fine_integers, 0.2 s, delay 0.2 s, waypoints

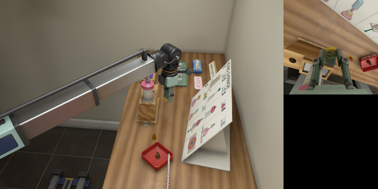R 669 -707 124, 0 0 -100, -90 -43 0, 32. Camera -303 -692 895, 78 9 -62, 10 -100 -2
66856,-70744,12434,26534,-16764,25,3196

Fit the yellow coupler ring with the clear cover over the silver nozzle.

67585,-66489,23820,26433,-17094,-42,0
